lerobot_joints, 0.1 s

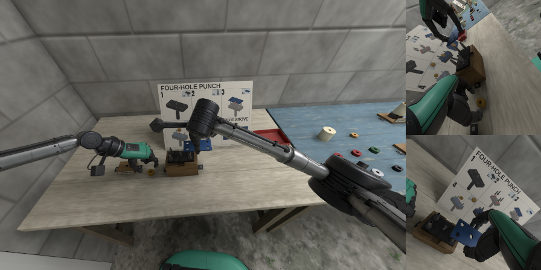R joints 66 17 -67 111 28 -99 65, 461 55 153, 0 0 -100, 99 15 0, 45, tips 15 16 125, 24 76 125, 6 76 126, -10 43 56, -22 42 51. L joints 68 82 -83 116 101 -41 -41, 416 253 48, 0 0 -100, -47 88 0, 26, tips 15 -18 124, 15 -76 125, 6 -43 74, -10 -40 66, -21 -39 60. Torso joints 242. Base. Head 5 37. Camera 142 7 516, 71 6 -70, 8 -100 -1
{"right_j1.pos": 65.6, "right_j2.pos": 16.6, "right_j3.pos": -66.5, "right_j4.pos": 111.4, "right_j5.pos": 28.5, "right_j6.pos": -98.6, "right_j7.pos": 64.9, "right_grip.pos": 46, "right_thumb_x.pos": 15.3, "right_thumb_y.pos": 16.1, "right_thumb_z.pos": 124.5, "right_index_x.pos": 23.8, "right_index_y.pos": 75.6, "right_index_z.pos": 125.4, "right_middle_x.pos": 6.3, "right_middle_y.pos": 75.7, "right_middle_z.pos": 125.6, "right_ring_x.pos": -9.9, "right_ring_y.pos": 43.4, "right_ring_z.pos": 55.6, "right_little_x.pos": -21.7, "right_little_y.pos": 41.8, "right_little_z.pos": 51.2, "left_j1.pos": 68.0, "left_j2.pos": 82.2, "left_j3.pos": -82.6, "left_j4.pos": 115.5, "left_j5.pos": 100.7, "left_j6.pos": -41.0, "left_j7.pos": -40.5, "left_grip.pos": 28, "left_thumb_x.pos": 15.0, "left_thumb_y.pos": -18.1, "left_thumb_z.pos": 124.5, "left_index_x.pos": 15.1, "left_index_y.pos": -75.9, "left_index_z.pos": 125.4, "left_middle_x.pos": 6.4, "left_middle_y.pos": -43.3, "left_middle_z.pos": 74.3, "left_ring_x.pos": -9.8, "left_ring_y.pos": -40.4, "left_ring_z.pos": 66.0, "left_little_x.pos": -21.4, "left_little_y.pos": -38.8, "left_little_z.pos": 59.6, "t1.pos": 241.5, "forward.pos": 0.0, "left.pos": 0.0, "turn_left.pos": 0.0, "pan.pos": 4.5, "tilt.pos": 37.2}

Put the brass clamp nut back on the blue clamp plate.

{"right_j1.pos": 65.8, "right_j2.pos": 12.9, "right_j3.pos": -67.8, "right_j4.pos": 109.0, "right_j5.pos": 26.8, "right_j6.pos": -98.5, "right_j7.pos": 65.9, "right_grip.pos": 31, "right_thumb_x.pos": 16.3, "right_thumb_y.pos": 37.1, "right_thumb_z.pos": 120.5, "right_index_x.pos": 22.8, "right_index_y.pos": 64.8, "right_index_z.pos": 123.5, "right_middle_x.pos": 5.6, "right_middle_y.pos": 66.0, "right_middle_z.pos": 123.4, "right_ring_x.pos": -10.2, "right_ring_y.pos": 42.8, "right_ring_z.pos": 55.7, "right_little_x.pos": -21.3, "right_little_y.pos": 41.6, "right_little_z.pos": 51.5, "left_j1.pos": 67.4, "left_j2.pos": 80.5, "left_j3.pos": -82.4, "left_j4.pos": 113.1, "left_j5.pos": 103.7, "left_j6.pos": -42.5, "left_j7.pos": -46.8, "left_grip.pos": 28, "left_thumb_x.pos": 15.0, "left_thumb_y.pos": -18.1, "left_thumb_z.pos": 124.5, "left_index_x.pos": 15.1, "left_index_y.pos": -75.9, "left_index_z.pos": 125.4, "left_middle_x.pos": 6.2, "left_middle_y.pos": -43.2, "left_middle_z.pos": 74.1, "left_ring_x.pos": -9.8, "left_ring_y.pos": -40.5, "left_ring_z.pos": 65.5, "left_little_x.pos": -21.2, "left_little_y.pos": -38.7, "left_little_z.pos": 59.7, "t1.pos": 241.6, "forward.pos": 0.0, "left.pos": 0.0, "turn_left.pos": 0.0, "pan.pos": 4.5, "tilt.pos": 37.2}
